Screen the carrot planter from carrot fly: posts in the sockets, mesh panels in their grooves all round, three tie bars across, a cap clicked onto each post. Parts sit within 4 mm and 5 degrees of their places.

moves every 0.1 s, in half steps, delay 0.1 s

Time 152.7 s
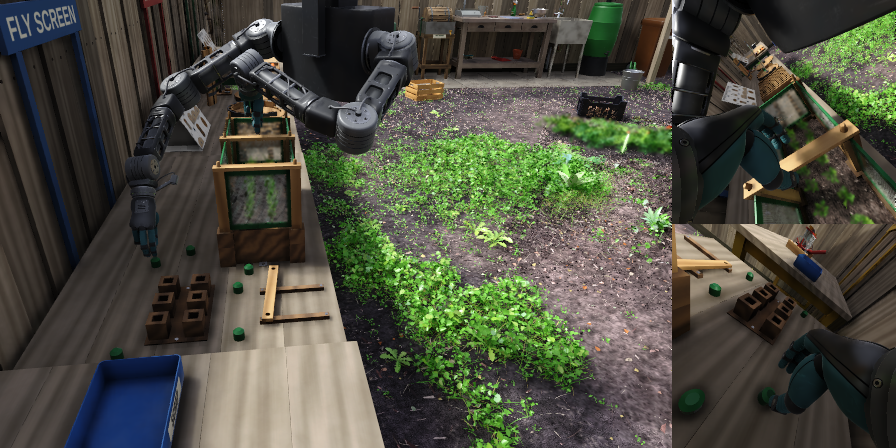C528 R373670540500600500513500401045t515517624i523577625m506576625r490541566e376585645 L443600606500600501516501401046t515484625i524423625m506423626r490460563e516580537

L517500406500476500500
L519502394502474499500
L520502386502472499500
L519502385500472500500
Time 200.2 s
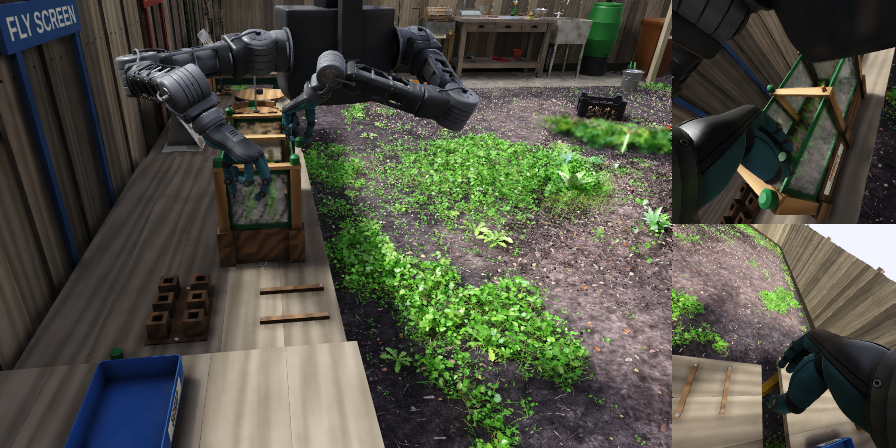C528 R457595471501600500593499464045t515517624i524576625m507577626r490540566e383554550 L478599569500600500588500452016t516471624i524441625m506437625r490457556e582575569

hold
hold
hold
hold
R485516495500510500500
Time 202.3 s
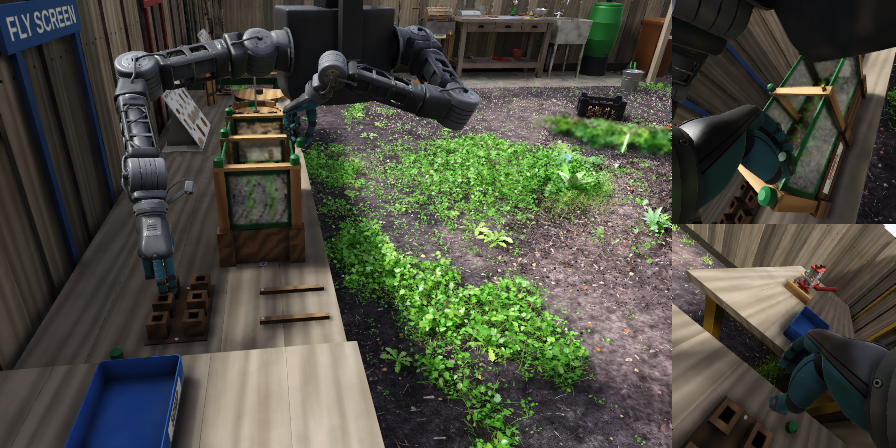C528 R409643456500600500518500402045t515517624i524576625m507577626r490540566e379559557 L478599569500600500588500453016t516471624i524441625m506437625r490457556e582575570

R435568478500544500500
R433568478499542502500
R435570478499542502500e529534472 Lt504468487i496519491
R435568478500542500500
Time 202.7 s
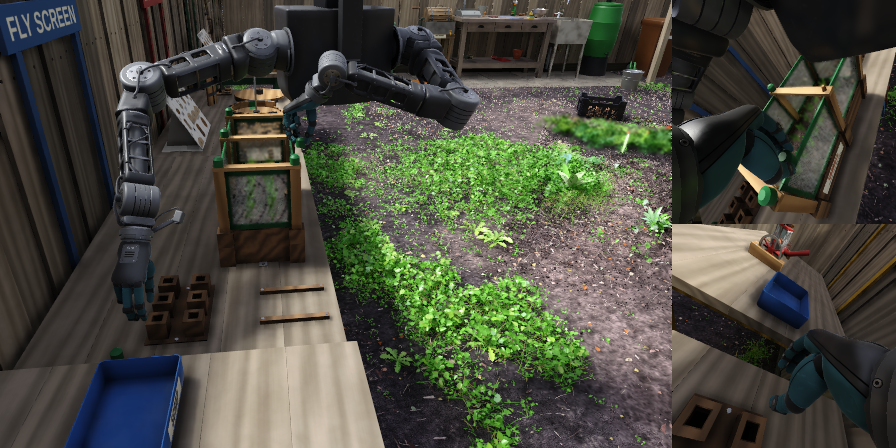C528 R395657452500600500489500401045t515517624i524576625m507577626r490540566e383566553 L478599569500600500588500453016t516471624i524441625m506437625r490457556e582575569

R439560478500540500500
R450550483499532502500
R464536488499522502500
R481520493
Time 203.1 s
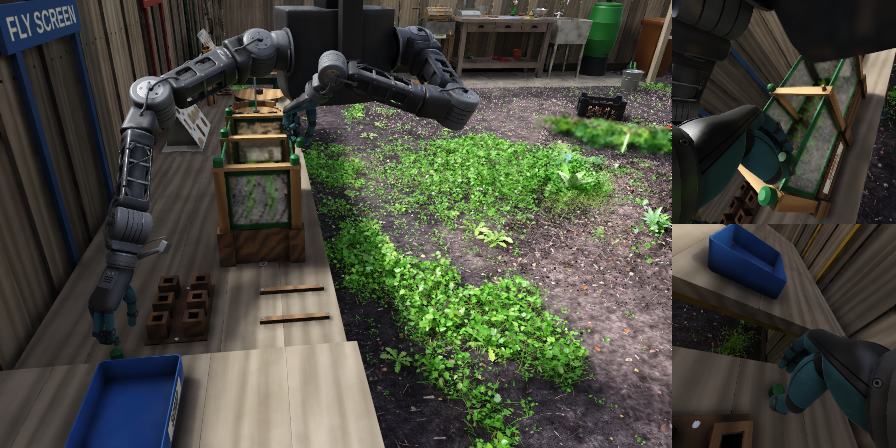C528 R384668449500600500465500406045t515517624i524576625m507577626r490540566e390573548 L478599569500600500588500453016t515471624i524441625m506437625r490457556e582575569

R492506498500504500500
hold
R500500500
hold
hold
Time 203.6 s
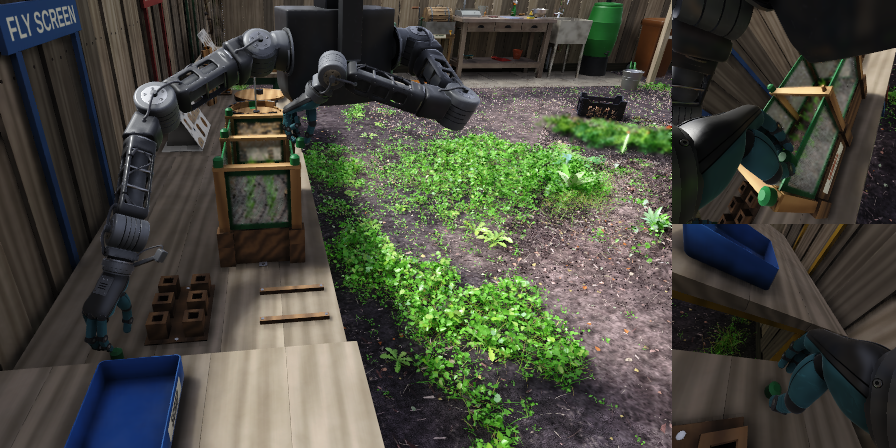C528 R382670448500600500462500407045t515517624i524576625m507577626r490540566e391574548 L478599569500600500588500453016t515471624i524441625m506437625r490457556e582575569

R495500497
R491500496
R491500496499500502500
hold
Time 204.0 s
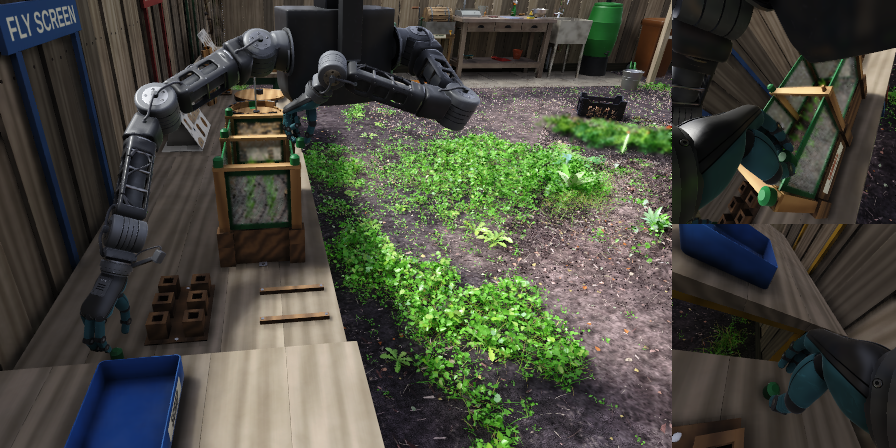C528 R381670448500600500462500407045t515517624i524576625m507577626r490540566e391574547 L478599569500600500588500453016t515471624i524441625m506437625r490457556e582575569

hold
hold
hold
R496512500t500505500i500495500m500494500 L485492495e489478490
R491526500503500499500 L470482488e478456481
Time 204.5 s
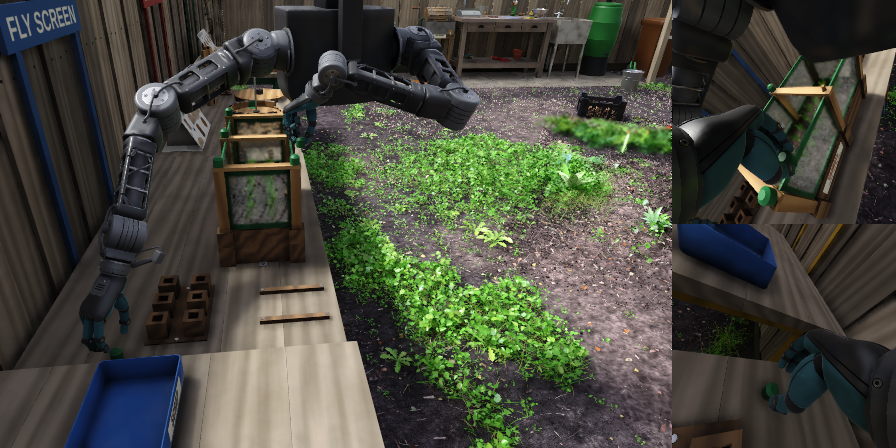C528 R381670448500600500462499407043t515518624i524575625m507576626r490540566e392574547 L477598568500600500588500453016t515471624i524441625m506437625r490457556e582574569

R494540499i500495500m500494500 L457474482e468432474
R496544498t500504500i500495500m500494500 L452472480e465426475
R500540500t500504500i500495500m500494500 L459474483e469434481
R499532502t500504500i500495500m500494500 L470482488502500501500e476458489
